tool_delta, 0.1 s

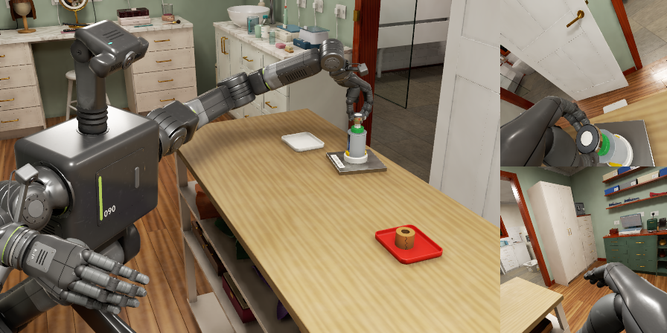R -199 472 664, 75 58 32, 55 -28 -79, 96, tips 15 -12 123, 21 106 124, 4 106 125, -13 107 122, -28 104 102. L 314 535 1547, 1 100 0, -80 1 -60, 39, tips 16 -18 124, 24 -73 125, 6 -72 125, -10 -43 56, -22 -42 51. Base. Camera 699, -1 41 91, 100 2 0

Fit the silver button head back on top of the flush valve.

R500500500 L499501509499500500485t504458484i497524493m500521492r500501500l501501501 B500500500
